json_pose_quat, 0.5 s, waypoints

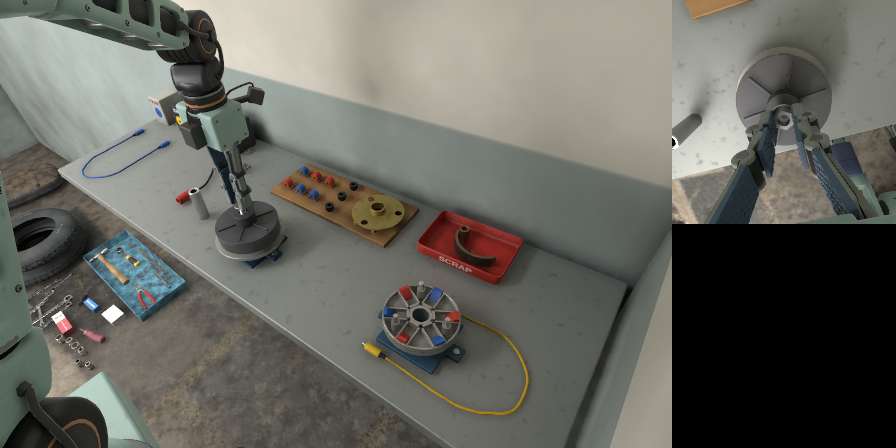R 421 297 129, 0 0 -100, 9 -100 0, 18. Camera 164 -288 588, 47 57 -68, 71 -70 -10
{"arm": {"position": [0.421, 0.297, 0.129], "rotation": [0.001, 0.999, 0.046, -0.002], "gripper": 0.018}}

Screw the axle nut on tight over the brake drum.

{"arm": {"position": [0.421, 0.297, 0.120], "gripper": 0.000}}
